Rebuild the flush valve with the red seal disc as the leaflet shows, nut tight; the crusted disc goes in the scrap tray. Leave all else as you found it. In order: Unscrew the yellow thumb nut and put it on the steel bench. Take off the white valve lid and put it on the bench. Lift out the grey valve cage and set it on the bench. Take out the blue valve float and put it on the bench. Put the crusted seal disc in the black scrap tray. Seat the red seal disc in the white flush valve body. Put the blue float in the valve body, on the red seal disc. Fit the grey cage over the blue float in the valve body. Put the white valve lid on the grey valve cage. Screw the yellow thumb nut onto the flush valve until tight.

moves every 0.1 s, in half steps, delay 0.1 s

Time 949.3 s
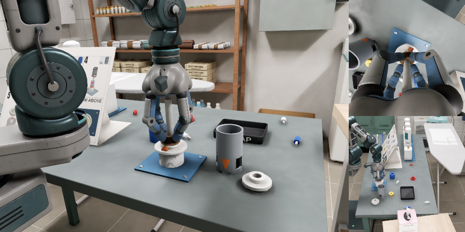C520 R495557398500600500435500576027t500477658i523500659m500524659r477500658e445451365

Rt500510496i486500494m500485493r512500494
Rt500509496i487500494
R499496502
R500474500
R500446500
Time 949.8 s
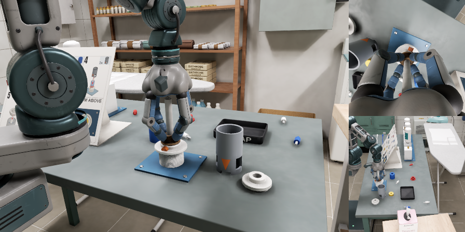C520 R495557398500600500435500576026t500478657i523500657m500523657r477500656e445451365

R500416500
R499396502
R500388500
R500392500
R501410503
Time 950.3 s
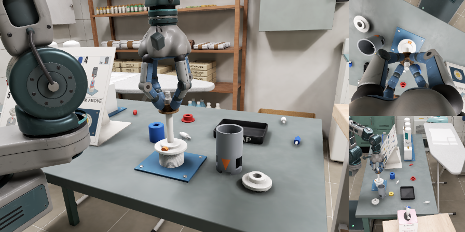C520 R495535398500600500435500576026t500478657i523500657m500523657r477500656e436452359

R508434506
R526476523
R547512539
R564540554500502500500
R572552561
